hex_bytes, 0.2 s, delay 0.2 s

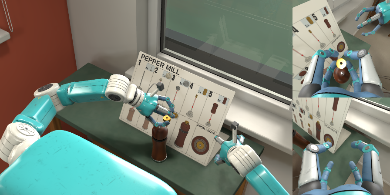R 270 959 827, -2 64 77, 72 54 -43, 66, tips 0 -40 123, 40 0 123, 0 39 123, -39 0 123. L 80 902 925, 80 59 2, 43 -56 -70, 29, tips 0 19 120, 18 0 120, 0 -24 122, -24 0 123. Camera 1121, 0 66 75, 100 0 0

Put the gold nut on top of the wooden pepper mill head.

8008008008008008007A48008008008008008008008008008008008007EC7EA7F2800800800E32800800800800800800800800800800800800
